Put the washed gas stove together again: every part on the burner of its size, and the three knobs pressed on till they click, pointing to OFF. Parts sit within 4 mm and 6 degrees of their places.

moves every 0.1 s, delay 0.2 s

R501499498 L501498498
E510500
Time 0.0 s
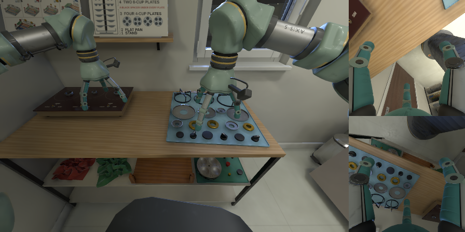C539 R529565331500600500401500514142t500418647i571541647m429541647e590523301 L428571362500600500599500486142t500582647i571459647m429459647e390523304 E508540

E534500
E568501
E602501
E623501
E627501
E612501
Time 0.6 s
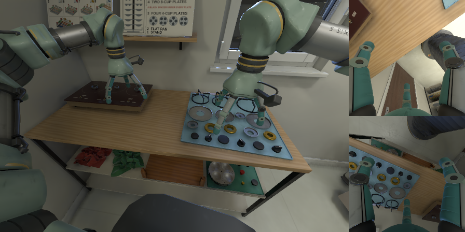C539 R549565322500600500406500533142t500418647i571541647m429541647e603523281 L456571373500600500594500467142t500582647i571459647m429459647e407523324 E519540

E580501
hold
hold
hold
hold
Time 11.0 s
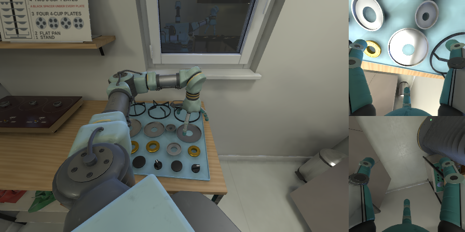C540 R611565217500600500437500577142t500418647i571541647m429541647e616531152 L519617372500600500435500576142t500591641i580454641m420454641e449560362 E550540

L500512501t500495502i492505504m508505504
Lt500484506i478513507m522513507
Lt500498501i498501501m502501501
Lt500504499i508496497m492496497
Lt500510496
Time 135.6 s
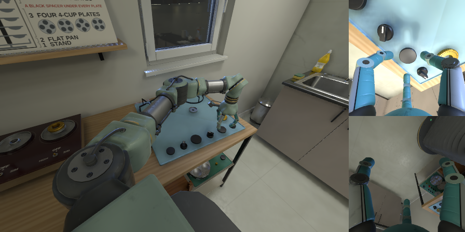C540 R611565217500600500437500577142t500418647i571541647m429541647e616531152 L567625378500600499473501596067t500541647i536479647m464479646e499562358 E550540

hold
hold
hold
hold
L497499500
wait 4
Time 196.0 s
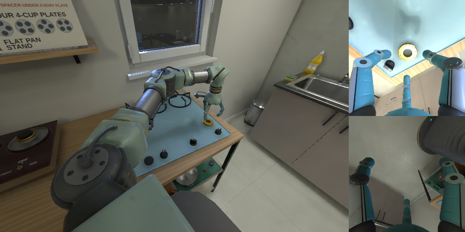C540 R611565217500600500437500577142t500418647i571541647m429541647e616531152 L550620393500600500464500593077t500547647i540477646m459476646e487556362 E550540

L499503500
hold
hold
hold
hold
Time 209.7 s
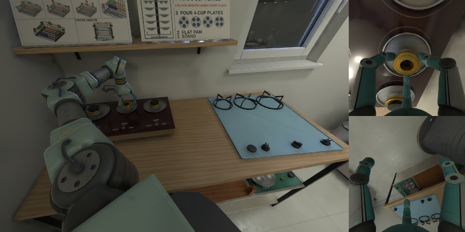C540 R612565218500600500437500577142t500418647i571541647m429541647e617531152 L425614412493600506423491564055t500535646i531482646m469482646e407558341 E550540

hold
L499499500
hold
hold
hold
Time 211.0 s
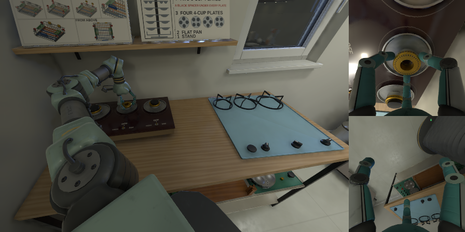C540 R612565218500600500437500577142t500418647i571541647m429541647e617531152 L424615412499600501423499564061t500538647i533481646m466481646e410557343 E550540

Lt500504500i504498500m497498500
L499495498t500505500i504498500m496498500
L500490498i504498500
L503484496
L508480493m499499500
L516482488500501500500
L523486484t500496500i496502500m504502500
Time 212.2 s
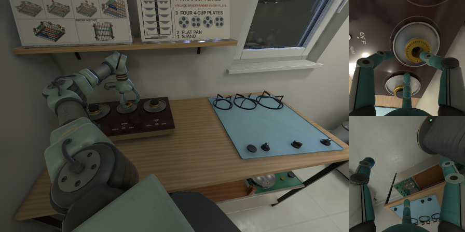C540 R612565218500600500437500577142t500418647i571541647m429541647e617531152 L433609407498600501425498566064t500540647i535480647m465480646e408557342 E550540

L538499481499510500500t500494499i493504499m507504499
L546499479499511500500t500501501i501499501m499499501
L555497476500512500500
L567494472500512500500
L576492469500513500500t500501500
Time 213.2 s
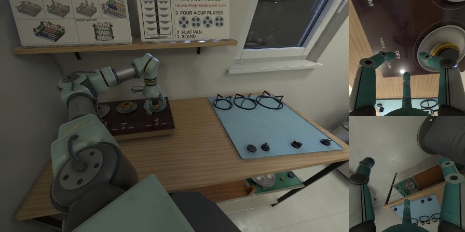C540 R612565218500600500437500577142t500418647i571541647m429541647e617531152 L474607390498600501445499584059t500538647i532481647m468481647e417555349 E550540

L587507467500515499500
L587509467500515499500
L587510467500515499500
L587511468500515499500
L587512468500515499500
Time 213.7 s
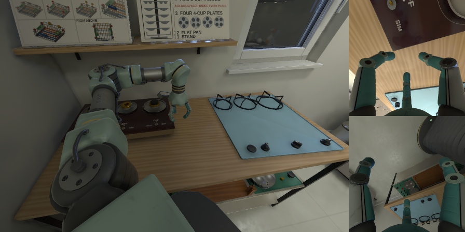C540 R612565218500600500437500577142t500418647i571541647m429541647e616531152 L506611378499600500463499593059t500538647i533481647m468481647e439552359 E550540

L586513468500514500500e586501506
L587513467500514499500
L586513468500513500500
L586512468500512499500
L586512468500511499500
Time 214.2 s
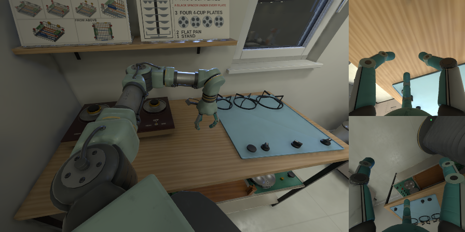C540 R612564217500600500437500577142t500418647i571541647m429541647e616531152 L539615366499600500481500598059t500538647i533481647m468481647e469551364 E550540

L585513468500511499500
L581512469500510499500
L576512470500509499500
L567510474500507499500
L557508477500506499500
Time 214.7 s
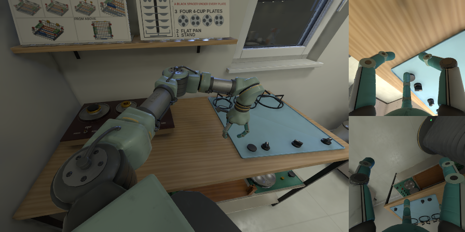C540 R611563217500600500437500577142t500418647i571541647m429541647e616530152 L571619355499600500496500600059t500538647i533481647m468481647e501553357 E550540

L543506483
L531504487501503499500
L519502492
L510501495
hold
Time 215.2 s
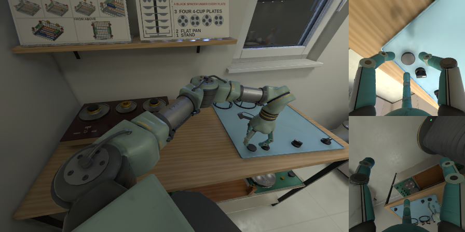C540 R611564217500600500437500577142t500418647i571541647m429541647e615530152 L593623347499600500503500600059t500538647i533481647m468481647e522556345 E550540

hold
hold
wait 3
L497499501
hold
hold
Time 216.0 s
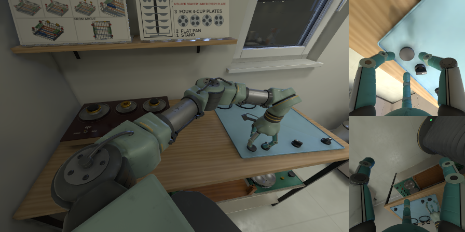C540 R611564217500600500437500577142t500418647i571541647m429541647e615530152 L596623345500600500504500600059t500538647i533481647m468481647e525556343 E550540

hold
hold
L497503500499500500500
L497507501
L496515501
L497521501
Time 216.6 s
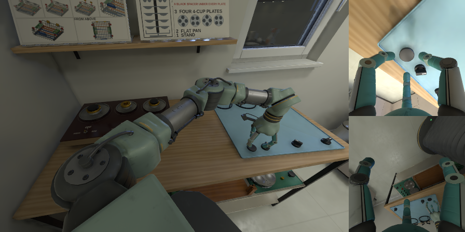C540 R611564217500600500437500577142t500418647i571541647m429541647e615530152 L596624346500600500504500600059t500538647i533481647m468481647e525556343 E550540

L497523501
L497522501t500495500i496502500m504503500
L498517500t500497499i496502499m504503499
L498511500t500492498i490506497m510506497
Lt500498499i497502499m502501499
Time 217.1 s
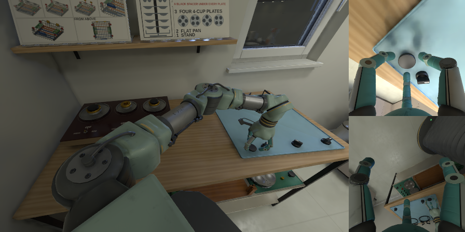C540 R611564217500600500437500577142t500418647i571541647m429541647e615530152 L595632346500600499504501600056t500535647i531482647m469482647e525561343 E550540

Lt500494499i493504498m507504498
Lt500490497i488507496m512507496
Lt500490498i489506497m511506497
Lt500490497i487507495m513507495
Lt500490497i487507495m513507495
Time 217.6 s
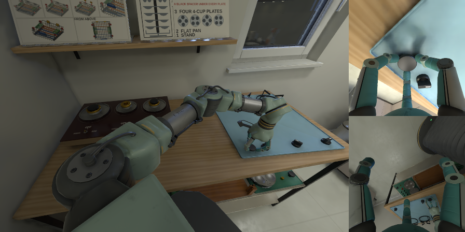C540 R611564217500600500437500577142t500418647i571541647m429541647e615530152 L595634346500600500504500600039t500528645i524487645m477487645e525563343 E550540

Li487508494
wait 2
L498495500
L496490501
L487483505
L474478510
L455476517500499500500
L437476523500497500500
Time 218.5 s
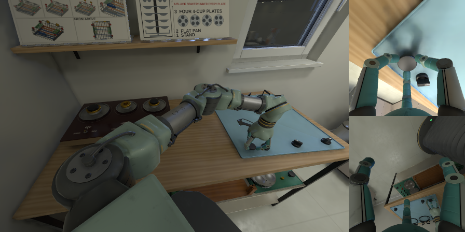C540 R611564217500600500437500577142t500418647i571541647m429541647e615530152 L594632347500600500504500600038t500528645i523487645m477487645e524562344 E550540

L424477528501496501500
L417478529501494501500
L415478530502492501500
L414478529502491501500
L414478529502490502500
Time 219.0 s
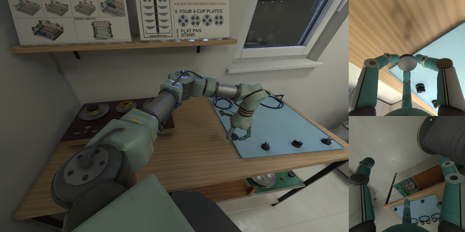C540 R611563217500600500437500577142t500418647i571541647m429541647e616530152 L570623356500600501500499600038t500528645i523487645m477487645e503555357 E550540

L414479528502488502500
L414479528503487502500
L414479528504486501500
L414479528504486501500
L414480528504485501500
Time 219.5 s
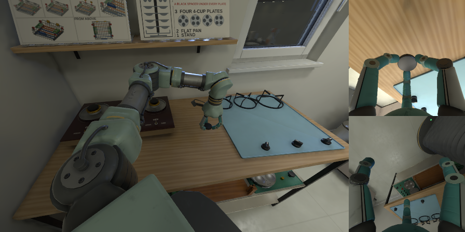C540 R611563217500600500437500577142t500418647i571541647m429541647e616530152 L538616367498600504486496599038t500528645i523487645m477487645e472550364 E550540

L414482528504485502500
L414483528504484501500
L414485529505484501500
L414486529505484501500
L414486530505484501500i487506495m512508495
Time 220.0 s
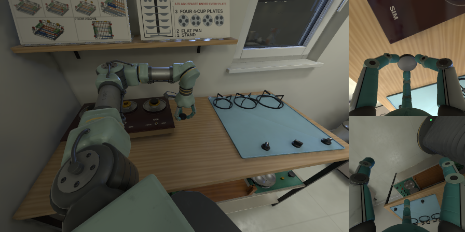C540 R612563217500600500437500577142t500418647i571541647m429541647e616530152 L507609379496600509467490594038t500528645i523487645m477487645e443549360 E550540

L414486530505485501500
L415486531505485500500
L415487532505486500500
L417490534505486500500
L419495535504487500500
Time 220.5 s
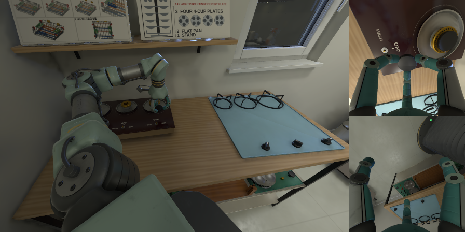C540 R612563218500600500437500577142t500418647i571541647m429541647e616530152 L475604391493599514449485585038t500528645i523486645m476487645e419554350 E550540

L424502535504489501500e480513481
L431508535504490501500
L442510533504492500500
L453509531503493500500
L466506525502495500500
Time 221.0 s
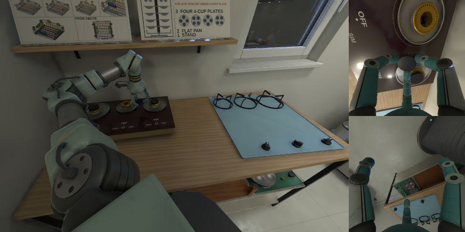C540 R612563218500600500437500577142t500418647i571541647m429541647e617530153 L446604405491598518436481575038t500528645i523486645m476487645e407559341 E550540

L476503520502496500500
L486501512t500490496i488508495m514507494
L493500507
hold
L499499500
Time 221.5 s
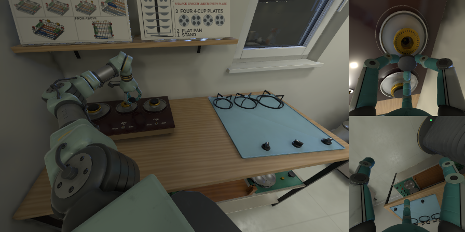C540 R612563218500600500437500577142t500418647i571541647m429541647e617530152 L435607414491598519432480570038t500528645i523487645m477487645e407559341 E550540

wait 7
L501497498
L502497497
hold
hold
hold
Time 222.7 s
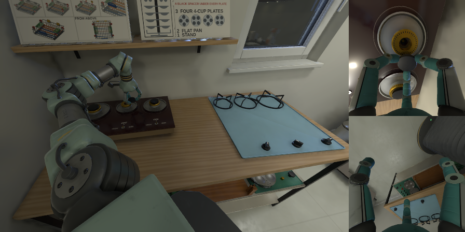C540 R612563218500600500437500577142t500418647i571541647m429541647e617530152 L434607414490598520432479570038t500528645i523487645m477487645e407559341 E550540

hold
L495498498497500500500e503491503
L489498498493500500500e506490505
L481498496490500499500
L475499495490499499500
L475499495492499499500
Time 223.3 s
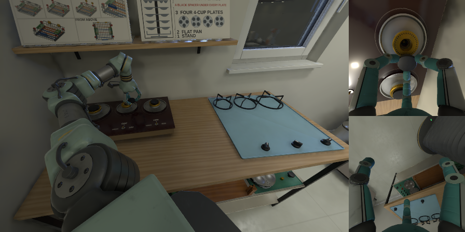C540 R612564218500600500437500577142t500418647i571541647m429541647e617531152 L433608414490598516432482571038t500528645i523487645m477487645e407560341 E550540

L479499495
L486500496
L493502497
L497503498
L499504498
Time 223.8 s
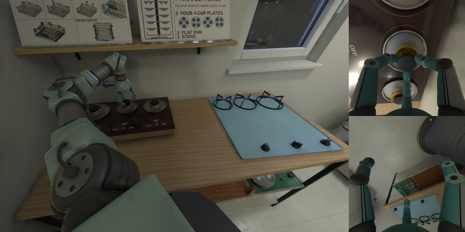C540 R612565218500600500437500577142t500418647i571541647m429541647e617531152 L425609412492599508431489571038t500528645i523487645m477487645e408559341 E550540

L501503498
L501502497
L502500497
L502500496
L501499497498500498500
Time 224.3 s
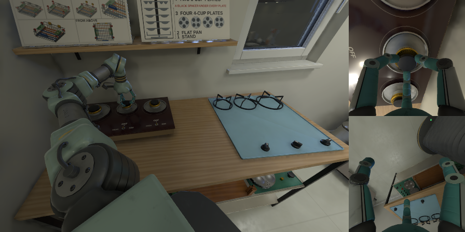C540 R612565218500600500437500577142t500418647i571541647m429541647e617531152 L425611412491599508431489571038t500528645i523487645m477487645e407559341 E550540

L500499499496500495500i487506495m512508495
L498499500493500493500
L498499501493500493500
L498499501494500495500
L499499500497500497500
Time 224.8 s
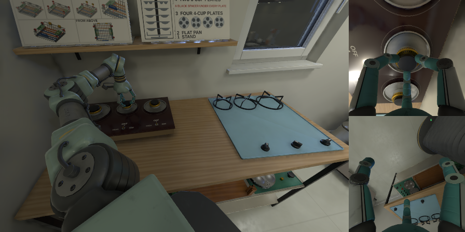C540 R612565218500600500437500577142t500418647i571541647m429541647e617531152 L425612412496600503431495572038t500528645i523487645m477487645e408559342 E550540

L500498499
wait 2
Lt500495499i493504498m507504498
Lt500501500i499500500m501500500
Lt500502500i501499500m499499500
Lt500502500i502498500m498499500
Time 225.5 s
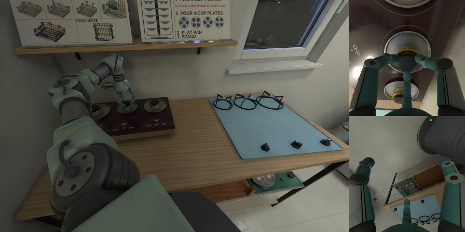C540 R612565218500600500437500577142t500418647i571541647m429541647e617531152 L425612412499600499430500572039t500529645i524487645m477487645e410558344 E550540

Lt500502500i502498500m497498500
hold
Lt500502500m498499500
Lt500500499
L500497498t500499500i501500500
